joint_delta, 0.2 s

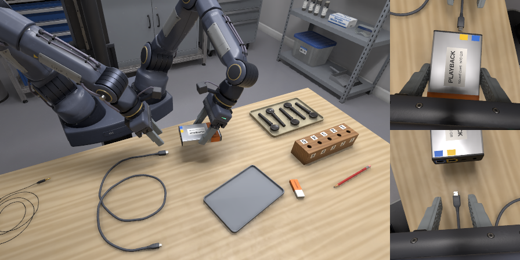R joints -8 27 21 109 -15 35 -33, 436 13 81, 17 44 -88, 93 -37 0, 40. L joints -7 35 -7 81 13 75 66, 494 131 89, -19 -46 -87, -93 37 0, 74. Torso joints 395. Camera 980 -216 626, -62 42 -66, 54 84 2

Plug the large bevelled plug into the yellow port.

R501533483518482450501500 L500500500500500500499490
